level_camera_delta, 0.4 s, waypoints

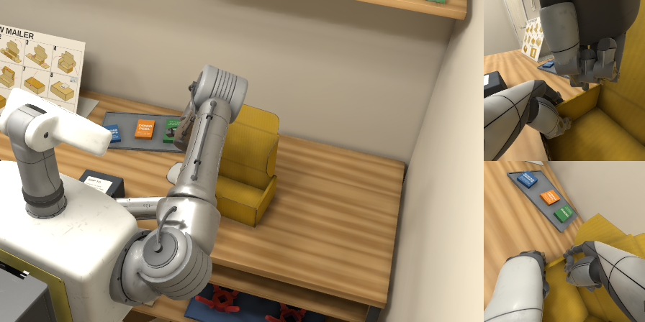R -43 1201 1311, 17 95 -28, -4 29 96, 0, tips 27 85 102, 31 118 131, 5 44 70, -11 41 63. L -76 1276 1315, 30 87 39, 78 0 -62, 6, tips 18 -46 132, 24 -70 136, 6 -66 135, -11 -62 130. Base. Camera 2111, 4 67 74, 100 -6 0

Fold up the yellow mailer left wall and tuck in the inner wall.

R501515499501500500500t500500501i499499500m500499500r500500500 L500502501500500500494t504493497i500505499m500503499r500502500 B500500500
